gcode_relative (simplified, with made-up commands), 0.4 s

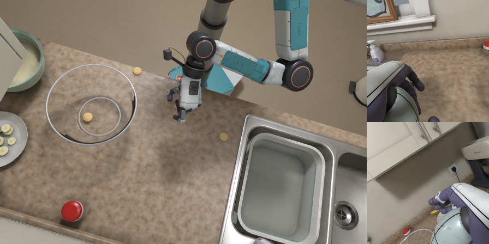R 558 -90 397, 0 95 -32, 100 2 4, 93, tips 15 -10 122, 21 103 119, 4 105 123, -13 105 119, -28 101 98. L 428 361 162, 43 -12 -90, -26 -97 0, 25, tips 16 -17 106, 16 -79 105, 7 -36 86, -8 -31 79, -18 -32 70. Camera 619 607 950, -24 -23 -94, -87 49 11

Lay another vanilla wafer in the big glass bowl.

T2 G91 G1 X-76.5 Y49.9 Z-24.0 A0.0 B0.1 C16.7 S25.3
